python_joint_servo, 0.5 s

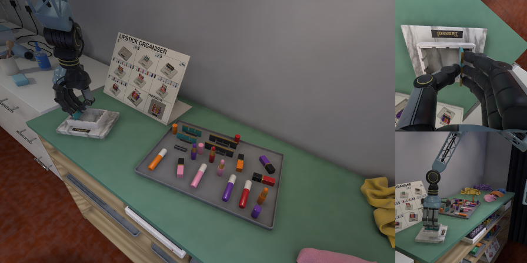R joints -10 51 16 105 -12 26 -79, 644 276 83, -4 12 -99, -34 93 13, 0, tips 0 -12 176, 30 11 178, 0 11 178, -30 11 178. Torso joints 642. Camera 224 -422 581, 70 30 -65, 45 -89 8
arm.servo_j([-0.170, 0.885, 0.281, 1.836, -0.207, 0.450, -1.387])
arm.gripper.move(0.000)
arm.move_thumb(0.000, -0.012, 0.176)
arm.move_index(0.030, 0.011, 0.178)
arm.move_middle(0.000, 0.011, 0.178)
arm.move_ring(-0.030, 0.011, 0.178)
torso.move(0.642)

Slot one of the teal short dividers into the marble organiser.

arm.servo_j([-0.175, 0.907, 0.274, 1.831, -0.213, 0.431, -1.384])
arm.move_thumb(0.000, -0.003, 0.172)
arm.move_index(0.030, 0.006, 0.176)
arm.move_middle(0.000, 0.006, 0.176)
arm.move_ring(-0.030, 0.007, 0.176)
